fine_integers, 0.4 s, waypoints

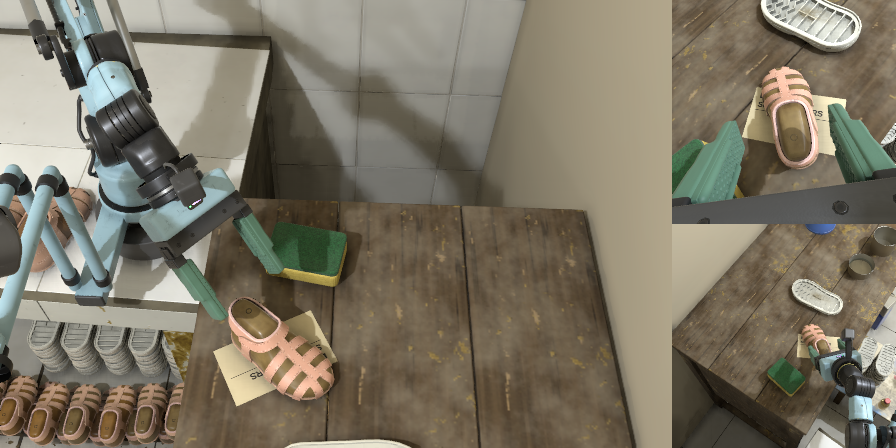R 221 -291 100, 55 -48 -68, -66 -75 0, 72. Camera 338 -700 769, -2 60 -80, 100 4 0
22070,-29137,9977,24752,-9413,10779,7154

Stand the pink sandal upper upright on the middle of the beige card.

21562,-28269,15265,24758,-9412,10816,7155
